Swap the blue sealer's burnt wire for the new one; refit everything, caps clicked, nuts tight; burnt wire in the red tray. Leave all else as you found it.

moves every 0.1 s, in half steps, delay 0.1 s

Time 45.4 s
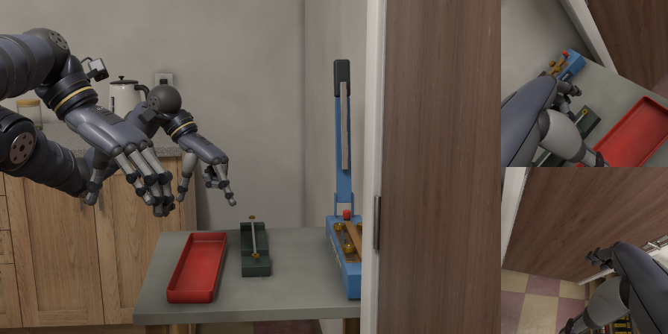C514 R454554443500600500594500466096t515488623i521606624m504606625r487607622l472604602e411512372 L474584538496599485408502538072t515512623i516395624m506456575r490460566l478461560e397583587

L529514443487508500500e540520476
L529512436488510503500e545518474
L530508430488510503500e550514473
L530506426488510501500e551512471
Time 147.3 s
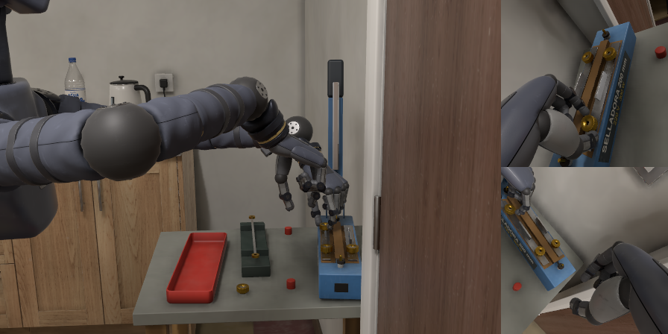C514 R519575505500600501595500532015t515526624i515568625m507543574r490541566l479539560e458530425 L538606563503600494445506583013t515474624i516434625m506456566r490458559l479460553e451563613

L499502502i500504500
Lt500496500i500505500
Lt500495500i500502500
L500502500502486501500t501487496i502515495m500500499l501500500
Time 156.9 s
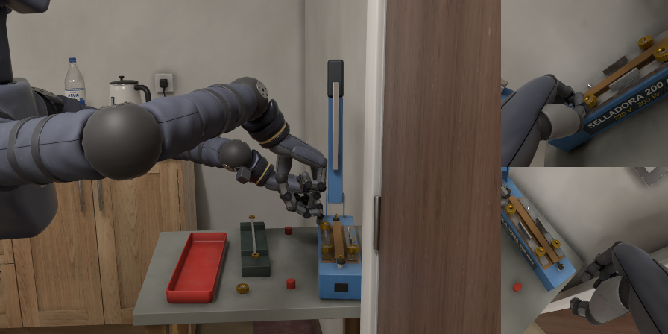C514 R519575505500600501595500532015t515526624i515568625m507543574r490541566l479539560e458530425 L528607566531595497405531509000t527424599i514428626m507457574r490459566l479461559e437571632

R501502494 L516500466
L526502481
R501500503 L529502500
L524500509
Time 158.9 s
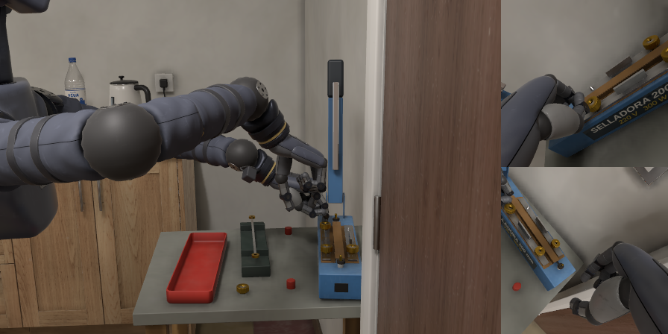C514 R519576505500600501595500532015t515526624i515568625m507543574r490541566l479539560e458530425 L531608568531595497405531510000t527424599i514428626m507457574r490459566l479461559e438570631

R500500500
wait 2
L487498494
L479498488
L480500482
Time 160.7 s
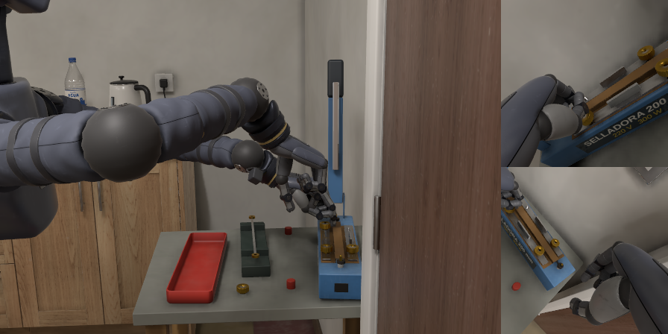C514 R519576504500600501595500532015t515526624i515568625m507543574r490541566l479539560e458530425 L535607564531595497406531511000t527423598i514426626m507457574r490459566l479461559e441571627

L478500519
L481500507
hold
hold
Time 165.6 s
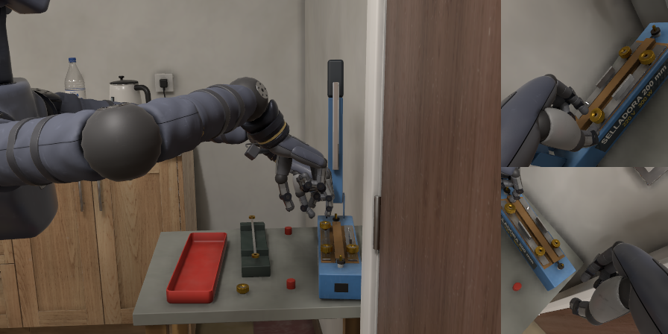C514 R519576505500600501595500532015t515526624i515568625m507543574r490541566l479539560e458530425 L535601566517598493416518551012t518471624i515431626m507457574r490459566l479461559e442559630

L517496482509562515500
L511496485506544511500
L503498495503520503500
L499500502
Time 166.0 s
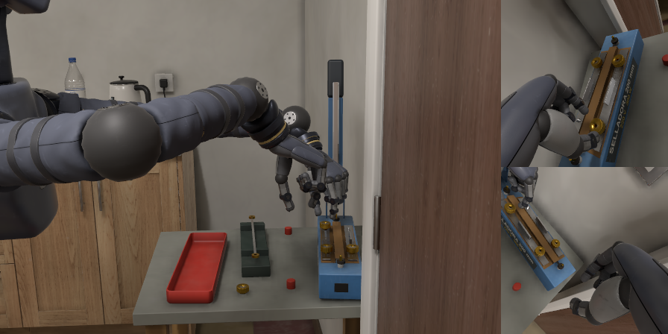C514 R519576505500600501595500532015t515526624i515568625m507543574r490541566l479539560e458530425 L538600563503600495443506582016t516475624i515431626m507457574r490459566l479461559e451557615

hold
L499508502
R501500498 L500522500
L500526500
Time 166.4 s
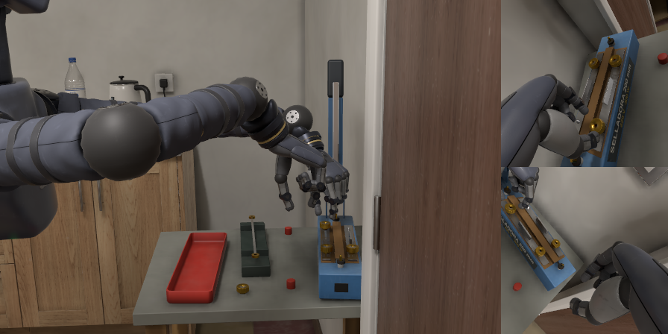C514 R519576505500600501595500532015t515526624i515568625m507543574r490541566l479539560e458530425 L538600563504600495445506583016t516475624i515431626m507457574r490459566l479461559e451557615

L500522500
L500516500
hold
L500502500
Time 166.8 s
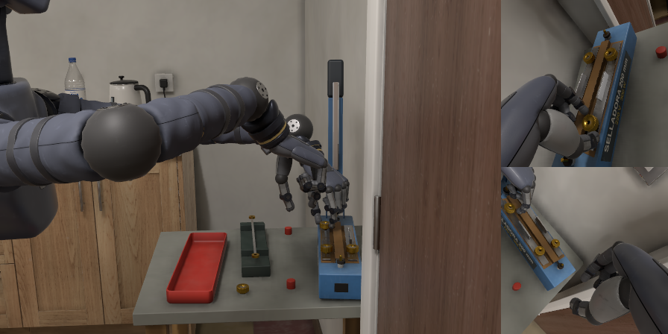C514 R519576505500600501595500532015t515526624i515568625m507543574r490541566l479539560e458530425 L538606563504600495445506583016t516475624i515431626m507457574r490459566l479461559e451560614

hold
hold
L498500499t500498500i500502500
Lt500494500i500505500
L497500501i500505500
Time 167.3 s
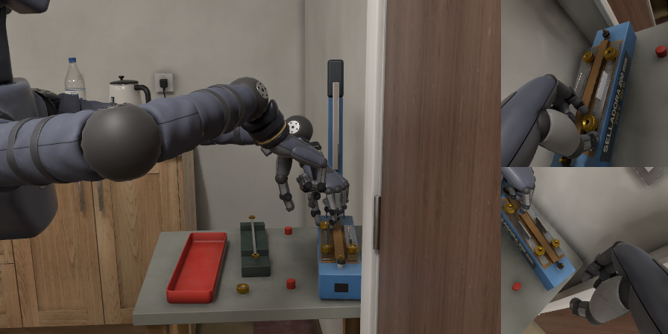C514 R519576505500600501595500532015t515526624i515568625m507543574r490541566l479539560e458530425 L538606563504600495445506583015t516475624i515432626m507457574r490459566l479461559e451560614

Lt499495500i500506500
Lt499500500i500506500
Lt500496498i501506498
L500496500t501490497i502511496m500500497r500500498l500499498
L500492500500494500500t502485496i503514495r500500497l501500497
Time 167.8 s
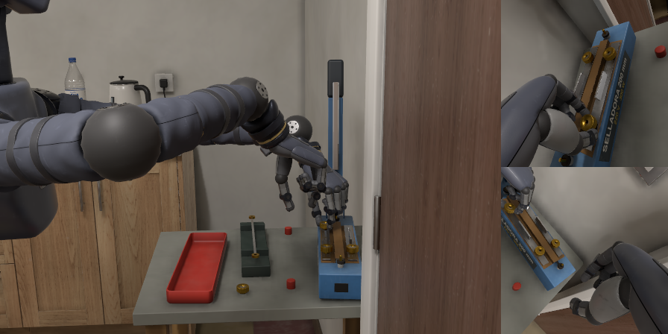C514 R519576505500600501595500532015t515526624i515568625m507543574r490541566l479539560e458530425 L537606563504600495445506583009t515471625i515437626m507457574r490459566l479461559e451560615

L500492500500470500500m500500497l501499497
L498492499500446500500i502514496m500500497r500500497l501499498e484480539
L496492498498434499500m500500497r500500497l501500498e485476537
L498494499498430499500m500500497l500500498e492498518
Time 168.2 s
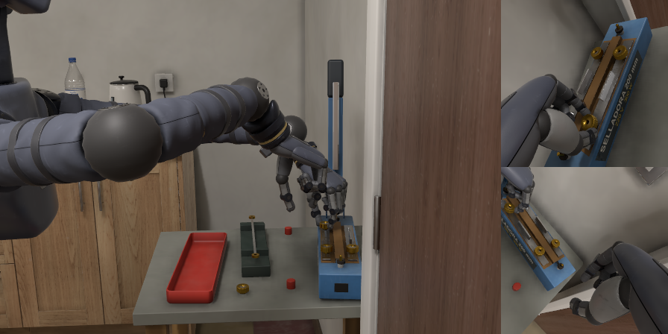C514 R519576505500600501595500532015t515526624i515568625m507543574r490541566l479539560e458530425 L538606563504600497428505569007t515469624i516437626m507457570r490459563l479460556e449558619

L498494499500428500500i502515495m500500497r500500497l500500498
L498494499500422500500e506504487
L498494499500414500500t502487496m500500497r500499497l500499498
L499494497500406500500
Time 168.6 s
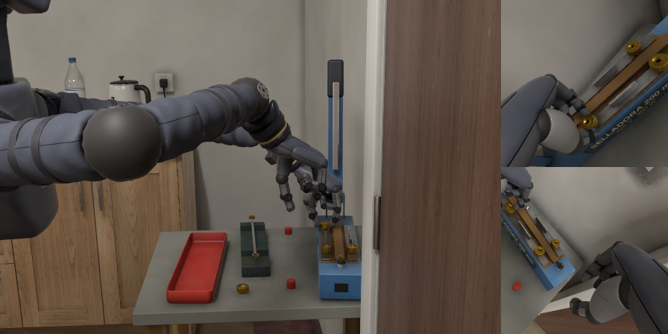C514 R519576505500600501595500532015t515526624i515568625m507543574r490541566l479539560e458530425 L537606563505600499402505521007t515469624i516437626m507456567r490460559l479460554e449558620

L499494497501400498500e531494428
L499494497501398498500m500499498r500499498l500499498
L501494498502398501500
L498498499501412503500
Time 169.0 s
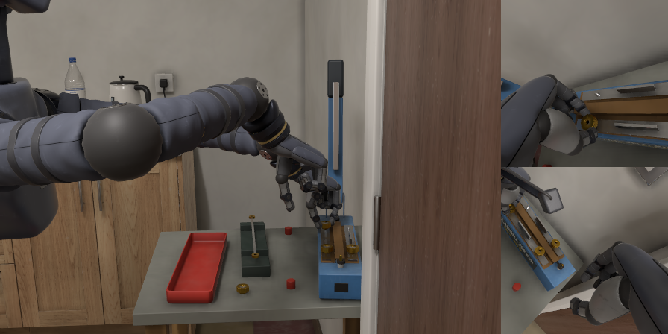C514 R519576505500600501595500532015t515526624i515568625m507543574r490541566l479539560e458530425 L538605563506600502413506450007t516469624i516437626m507456564r490459557l478459552e454558606

L496502498501450503500m500499499r499499499
L497502501502484501500
hold
hold
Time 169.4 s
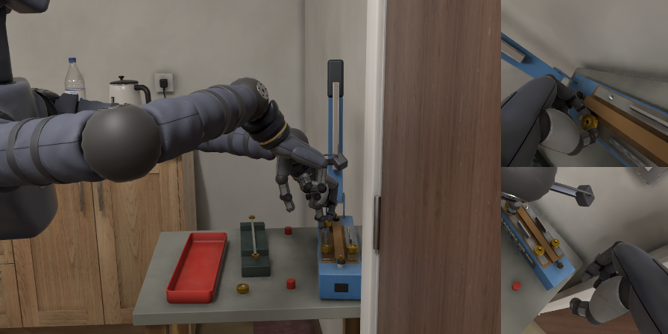C514 R519576504500600501595500532015t515526624i515568625m507543574r490541566l479539560e458530425 L538605562504600505441506420008t516469624i516437626m507455563r490458556l478458551e457558592

hold
hold
hold
L497486501
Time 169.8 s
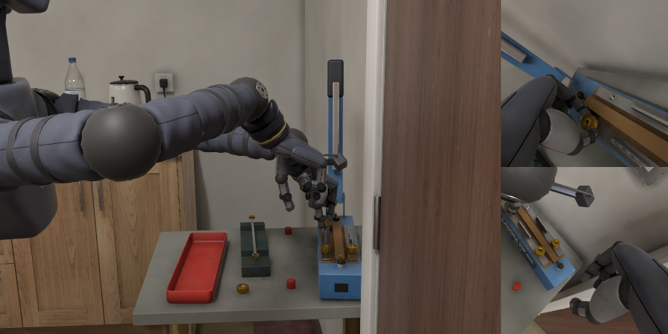C514 R519576505500600501595500532015t515526624i515568625m507543574r490541566l479539560e458530425 L538605563504600505441506420008t516469624i516437626m507455563r490457556l478458551e457558592

L493474506500502500500e502482514
L475478517500512500500
L451492530500526500500
L429506544499536502500t502486496
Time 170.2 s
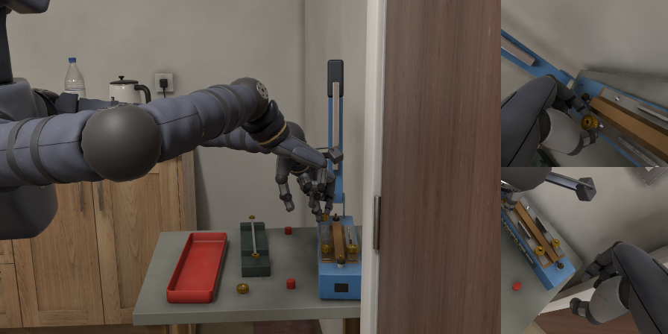C514 R519576504500600501595500532015t515526624i515568625m507543574r490541566l479539560e458530425 L535601564504600505437507422008t516469624i516437626m507455563r490457556l478458551e457556597

L413512555499544502500
L405516557499548502500e431508635
L403516557499550502500
L401516558499550502500
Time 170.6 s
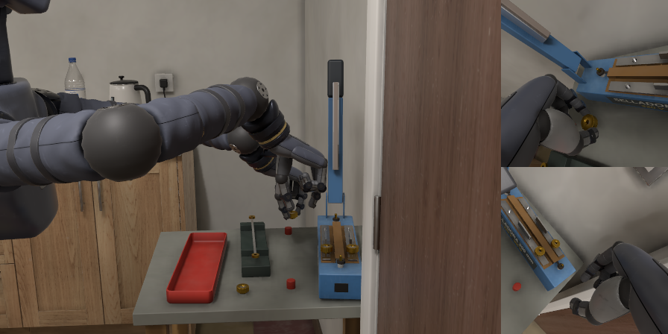C514 R519576505500600501595500532015t515526624i515568625m507543574r490541566l479539560e458530425 L517603575505600504416507446008t516469624i516438626m507455563r490457556l478458551e446559625

L401518558499550502500
L402516558500550500500
L402518558500550500500e373480589
L406524556499548502500
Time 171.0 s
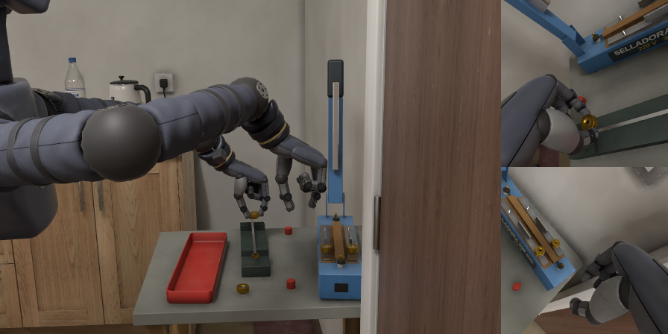C514 R519576505500600501595500532015t515526624i515568625m507543574r490541566l479539560e458530425 L496607588506600502402507480008t517469624i516438625m507455563r490457556l478458551e423559650

L416532549499544502500
L448548531499528502500
L482558511
L499550502
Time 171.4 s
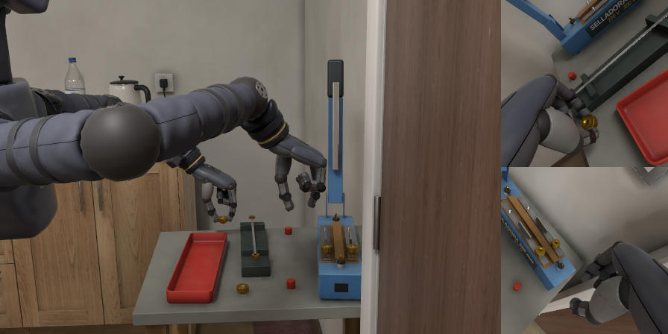C514 R519575505500600501595499532015t515526624i515568625m507543574r490541566l479539560e458530425 L478614598506600499401506511008t517469624i516438625m507455563r490457556l478458551e399556661

L503534499500500500500
L500516500
hold
hold
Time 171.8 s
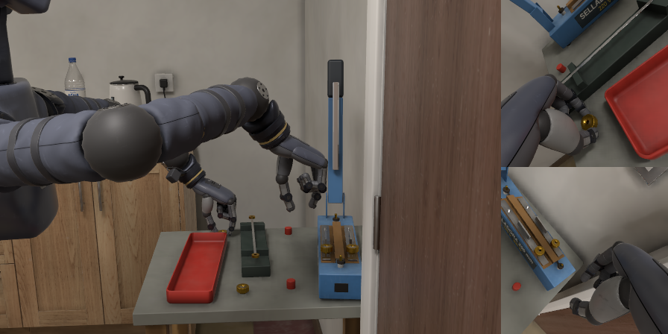C514 R519576505500600501595500532015t515526624i515568625m507543574r490541566l479539560e458530425 L479622598506600499401506511008t517469624i516437625m507455563r490457556l478458551e399558661

hold
R516512514499516502500t500499500 Lt501489497i501511497
R531526528499536502500 L500498500t500496499i500504499
R547538542499554502500 L502482501t500501500i500499500
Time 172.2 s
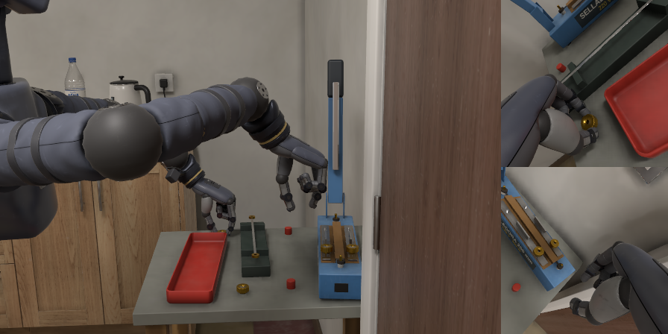C514 R520576505500600501596500527015t515526624i515568625m507543574r490541566l479539560e459530427 L478622598506600499401506511008t517469624i516437626m507455563r490457556l478458551e399558661

R560546552499568502500 L505460503t500502500i500498500
R566552557499574502500 L524442511t500503500i500497500
R565554559500576500500 L542436519501500503500t500504500i500496500
R558548551500568500500 L552442522t499505500i500495500m500501505r500502503l500501501e527474495
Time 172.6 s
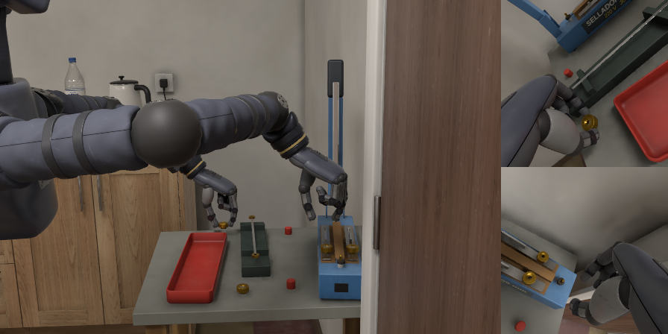C514 R532586516498600501598503480016t515525624i515568625m507543574r490541566l479539560e470532449 L480615599506600499401506511012t517472625i516435626m507455563r490457556l478458551e399556661

R551542543500560500500 L556452522499500502500m500501506r500502506l501502505
R544538538500552500500 L559452525501500503500m500500506r500501505l500502504
R534534531500540500500 L566446528500500504500t499501500m500500506r500500503l501502506
R523526522500528500500 L572444531500500504500m499501505r500500502
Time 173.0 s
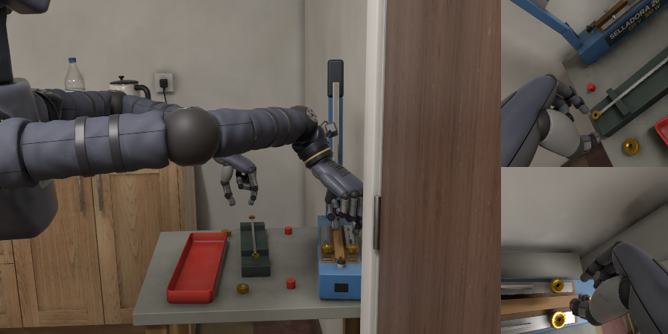C514 R544596526497600502578504437016t515525624i515568625m507543574r490541566l479539560e473540479 L493603604504600500401504511018t516476625i516430626m507456568r490459560l478460555e405551660

R511514510500514500500 L571446528501500503500i499500500m499501504r500500502l501500504
L562452524501500503500r500500502l500500502
L547462517m500500501r500500502
L530476512m500500501r500500502
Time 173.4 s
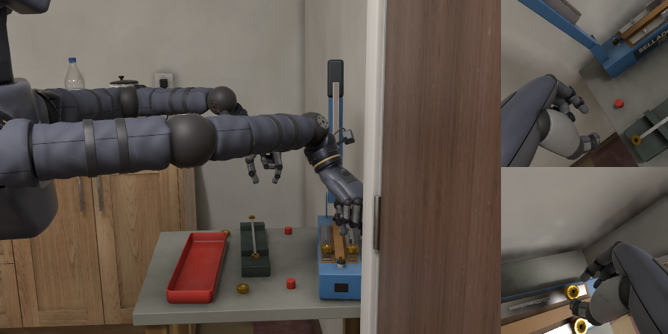C514 R547600529497600503569504428016t515525624i515568625m507543574r490541566l479539560e471544492 L508591611500600500401500511018t515477625i515430626m506457573r490459563l479461559e415548656

L513488506r500500502
Lr500500502
hold
hold
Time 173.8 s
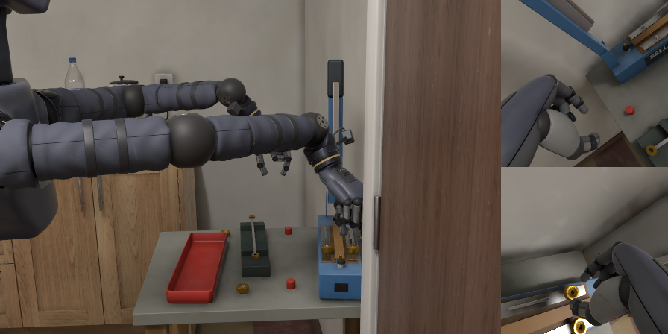C514 R547600529497600503569504428016t515525624i515568625m507543574r490541566l479539560e471544492 L512588612500600500401500511018t515477625i515430626m506457574r490459565l478461559e417547654

hold
R499514502
R500530504e497528507
R499532502e497530505 Le501494503
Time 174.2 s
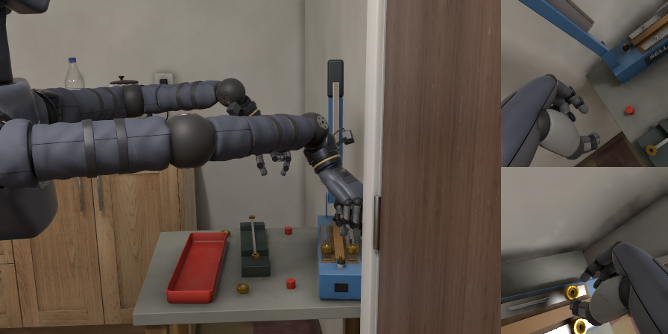C514 R547601529497600503569504428016t515525624i515568625m507543574r490541566l479539560e471544492 L512588612500600500401500511018t515477625i515430626m506457574r490459566l478461559e417547654

R500524500
hold
R498504499
hold
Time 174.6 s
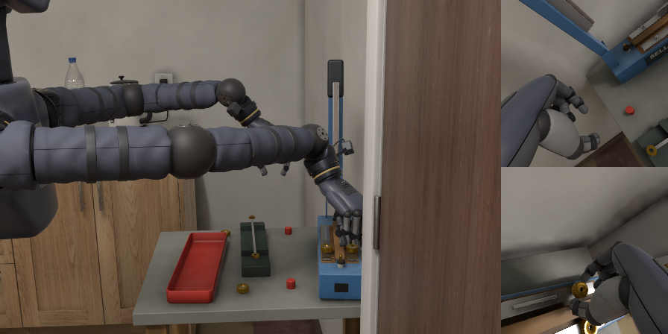C514 R547606530497600503569504428016t515525624i515568625m507543574r490541566l479539560e470548493 L512588612500600500401500511018t515477625i515430626m506457574r490459566l478461559e417547654

hold
Rt500505500i500495500
hold
Ri500495500
R498502499t500506500i500500499
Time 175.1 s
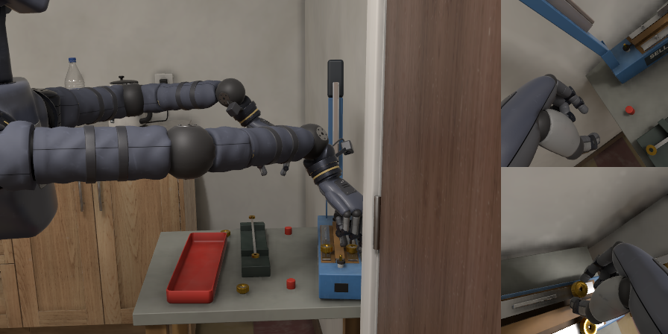C514 R547606530497600503569504428011t515528625i515566626m507543574r490541566l479539560e470548493 L512588612500600500401500511018t515477625i515430626m506457574r490459566l478461559e417547654

Rt500503499i501496499
Rt501510497i502488497m500500498r500500498l500500498
Rt501518494i503479494m500500497r500500497
Rt502521492i504476491m500500497l501500497
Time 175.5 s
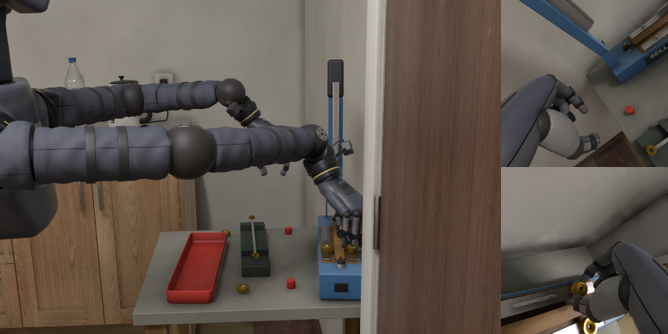C514 R547606530497600503569504428008t516531624i516565625m507544573r490541565l479539559e470548492 L512588612500600500401500511018t515477625i515430626m506457574r490459566l478461559e417547654

Rm500500497r500500497l501501497
Ri503478492m500500497r500500497
R500500500500480500500m500500497l501500498
R501500503500446500500m500500497r500500497l500500498
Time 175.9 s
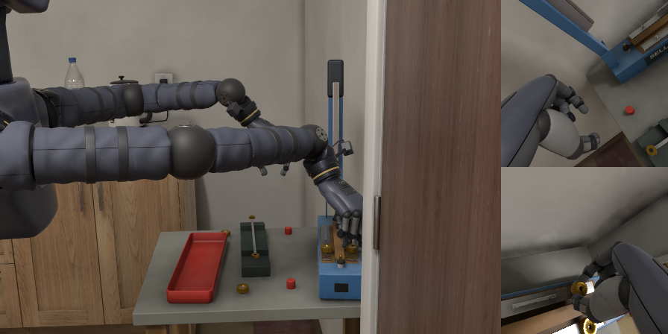C514 R547606530497600502571504429007t516532624i516564625m507544569r490541561l479540556e470549492 L512588612500600500401500511018t515477625i515430626m506457574r490459566l478461559e417547654

R500500500500420500500
R500500500500410500500t501517494i503480493m500500497r500501497l500500498
R500500500502410501500t500514496i503483495m500500497l500501498
R499500502502410501500t499516495i503481494m500500497r500501498l500501498
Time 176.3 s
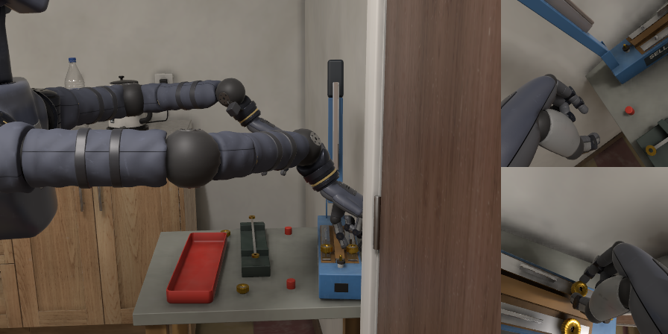C514 R547606529496600500598504482006t518532623i515564625m507544566r490541558l479540553e473547474 L512588612500600500401500511018t515477625i515430626m506457574r490459566l478461559e417547654

R499500502502410501500t499514496i503483495m500501498l500501498
R499502502502414501500t498508498i502489497m500501498r499501498
R499500502501426498500i502490497l500501499e498506479
R500500500501458498500t499510497i502488496r499501499
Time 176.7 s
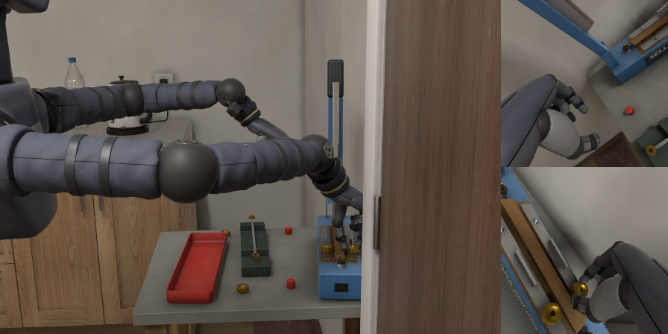C514 R547606530496600498589504545008t516531624i515563625m507545563r490542556l478541551e473549461 L512588612500600500401500511018t515477625i515430626m506457574r490459566l478461559e417547654

Rt500512497r500501500
Rt499510497i501491497
hold
Rt500506498i501494498
Rt500501500i500498500
Rt500499500i500501500
Rt500497500i500502500
Rt500496500i500503500
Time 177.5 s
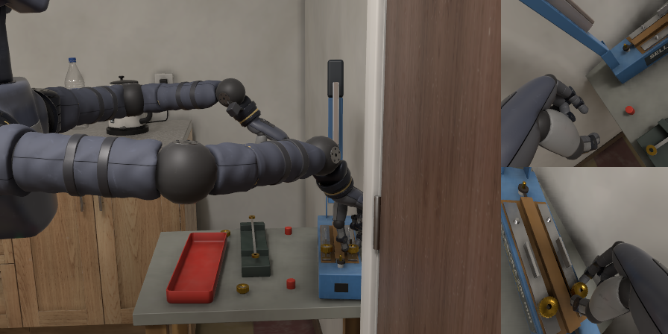C514 R547606530497600498583503555011t516529624i515565625m507545563r490543556l478542551e472549460 L512588612500600500401500511018t515477625i515430626m506457574r490459566l478461559e417547654

Rt500497500
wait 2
R498496499501504498500
R493478497502516492500t500498500
R485466491503532484500t500499500m500499503r500498502l500499502
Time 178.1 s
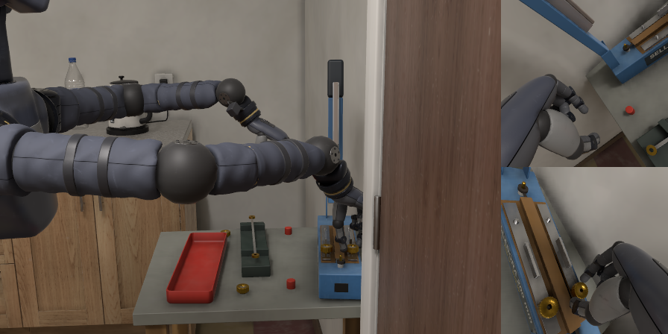C514 R547606530498600499584503554015t516526624i515567625m507545563r490543556l478542551e472549459 L512588612500600500401500511018t515477625i515430626m506457574r490459566l478461559e417547654

R477476487504546478500t499499500i500501500m500499507r500497504l501498503e493482464 Le500500500
R474494486505556474500m500498507r500498506l501498506e496500476 Le500498500
R475500486507558470500m500498505r500499504l500499503
R478498490507558470500m499500505l500500502
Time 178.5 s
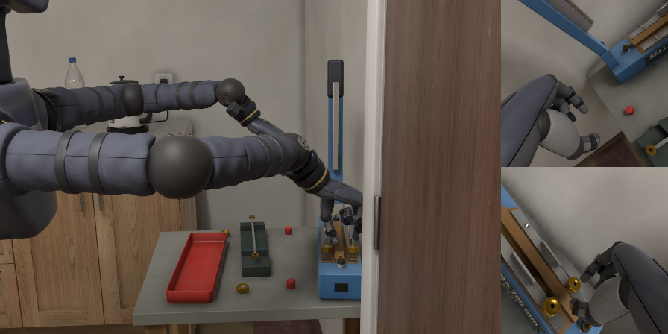C514 R543601527513599500596487525015t515525624i515568625m507543568r490540560l478540554e471545452 L511588612500600500401500511018t515477625i515430626m506457574r490459566l478461559e417546654

R480498491507552475500m499501504r500500502l500500502
R486498496505532485500
R496500498r500500502
Rr500500502l500500502
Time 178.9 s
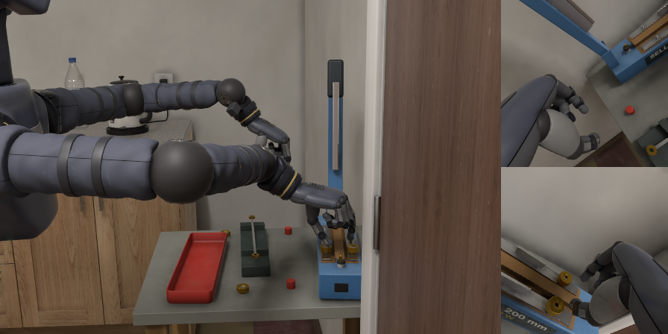C514 R539600525531595497595469490016t515525624i515568625m506543573r490540563l478540557e472547454 L512588612500600500401500511018t515477625i515430626m506457574r490459566l478461559e417546654

Rm500500501r500500502
Rt501508500
Rt504528495r500500501l501500500
Rt507541483
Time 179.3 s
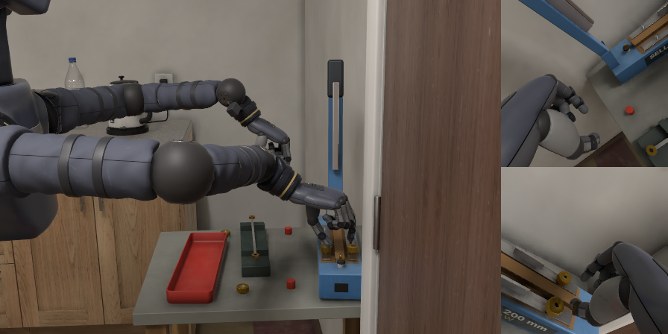C514 R539601525531595497594469489015t515526624i515568625m506543574r490540565l478540559e472547455 L512588612500600500401500511018t515477625i515430626m506457574r490459566l478461559e417546654

Rt508544474
Rt507531476
hold
hold
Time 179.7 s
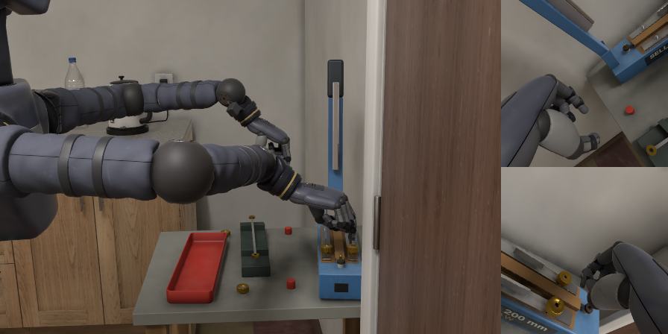C514 R539601525531595497595469489000t523569606i515572626m506543574r490540566l479540559e472547455 L512588612500600500401500511018t515477625i515430626m506457574r490459566l478461559e417546654

hold
Rt500507492
hold
hold
